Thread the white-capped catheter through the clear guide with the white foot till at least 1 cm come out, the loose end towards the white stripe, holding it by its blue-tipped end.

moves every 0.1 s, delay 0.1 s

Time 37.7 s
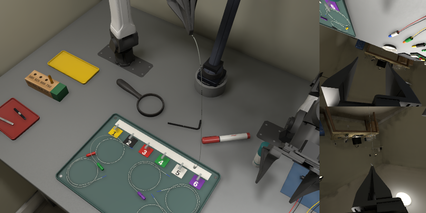C553 R513579345520519404598498520000 L557661314452555432586514451075

R541503496
R532506497
R519510500
R509513500501500500500
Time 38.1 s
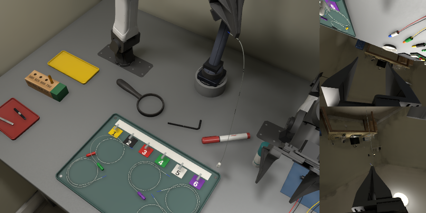C553 R529579343520519404598498520000 L557661314452555432586514451075

R502521497503500500500
R498529495505501501500
R494538495507501501500
R489543494508502501500
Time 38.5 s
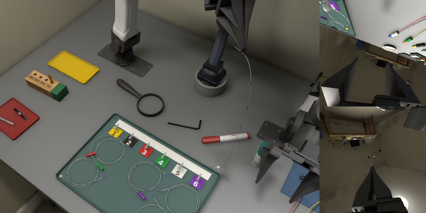C553 R531587342520523405598498520000 L557661314452555432586514451075

R484552493511505501500
R483557493513509502500
R481558492515512502500
R479556491516514501500
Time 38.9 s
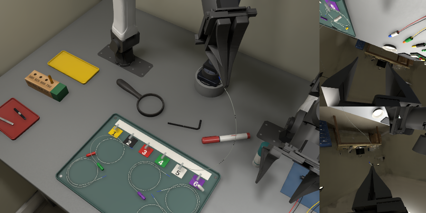C553 R526607339513537408599498513000 L557661314452555432586514451075

R477556490517517500500
R477559490517519499500
R478560490517520499500
R478559489517520498500
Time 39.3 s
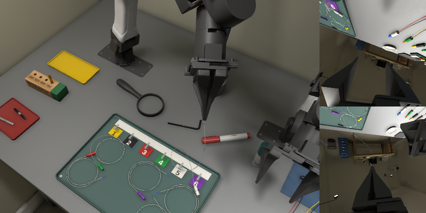C553 R518629336494556417600497491000 L557661313452555432586514451075

R479557489516520496500
R479556489515519495500
R478556491515518495500
R478555493514515495500
